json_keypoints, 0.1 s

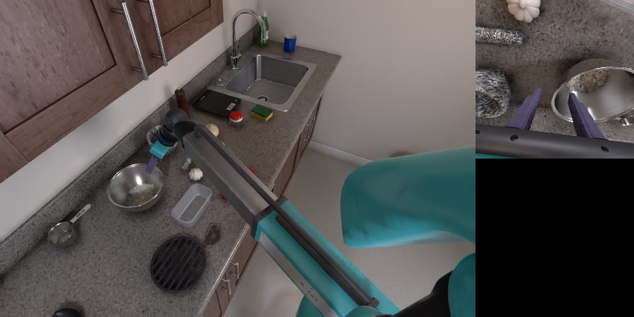R 322 871 110, -16 48 -86, -98 -17 9, 56. Camera -113 264 875, 59 33 -74, 47 -88 -2
{"arm": {"points": [341.1, 813.7, 213.6, 359.0, 877.6, 106.7, 284.6, 864.3, 113.2]}}

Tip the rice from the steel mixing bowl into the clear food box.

{"arm": {"points": [337.4, 826.0, 190.1, 355.4, 889.9, 83.3, 281.1, 876.7, 89.7]}}
